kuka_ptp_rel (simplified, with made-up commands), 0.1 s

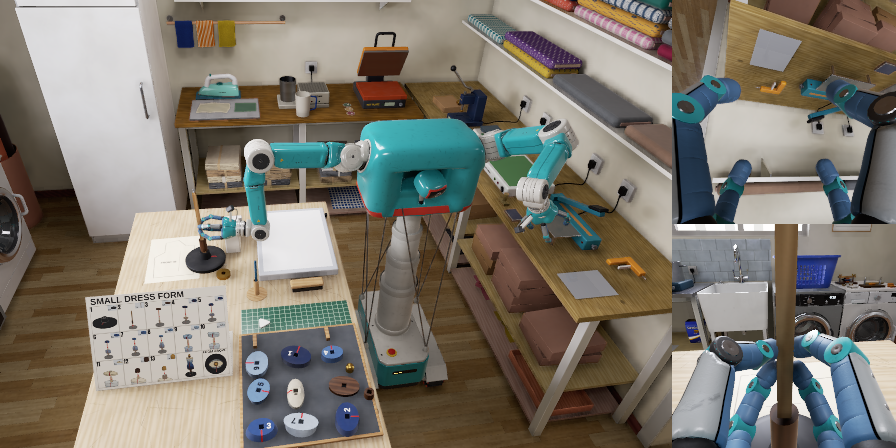R joints 36 101 -119 106 11 -97 -49, 66 -811 158, -10 -99 6, -70 3 -71, 12, tips 0 -12 122, 14 0 122, 0 13 122, -12 0 121. L joints 121 40 -110 74 -66 115 -71, 473 263 374, -23 59 -77, -48 -76 -44, 84, tips 0 48 123, 49 0 123, 0 -49 123, -49 0 123. Torso joints 457. Base. Camera 1552 -623 1257, -79 16 -60, 17 98 4

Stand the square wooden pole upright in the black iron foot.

R: PTP_REL {A1 -0.23, A2 -0.51, A3 0.02, A4 -0.44, A5 0.18, A6 0.03, A7 0.25}
R: GRIP(0.0)
L: GRIP(84.5)
